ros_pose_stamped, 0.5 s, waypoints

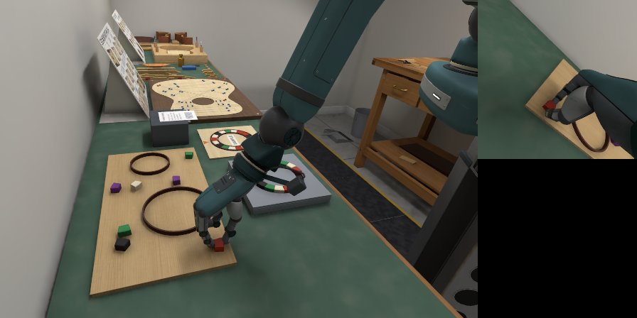R 507 410 28, -2 4 -100, 79 61 1, 6, tips 16 31 125, 16 59 126, 6 44 69. Base. Camera 376 766 429, 23 -83 -51, -95 -31 6
pose: {position: {x: 0.5074, y: 0.4103, z: 0.0278}, orientation: {x: -0.442, y: -0.897, z: -0.013, w: 0.018}}
gripper: {position: 0.0055}
thumb: {thumb_x: 0.0159, thumb_y: 0.0308, thumb_z: 0.1248}
index: {index_x: 0.0159, index_y: 0.0589, index_z: 0.1257}
middle: {middle_x: 0.0064, middle_y: 0.0438, middle_z: 0.0687}
base: {forward: 0.0000, left: 0.0000, turn_left: 0.000}

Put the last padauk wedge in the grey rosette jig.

pose: {position: {x: 0.5052, y: 0.4100, z: 0.0394}, orientation: {x: -0.255, y: -0.959, z: 0.029, w: -0.118}}
gripper: {position: 0.0000}
thumb: {thumb_x: 0.0163, thumb_y: 0.0398, thumb_z: 0.1222}
index: {index_x: 0.0171, index_y: 0.0503, index_z: 0.1230}
middle: {middle_x: 0.0064, middle_y: 0.0437, middle_z: 0.0655}
base: {forward: 0.0001, left: 0.0000, turn_left: 0.000}
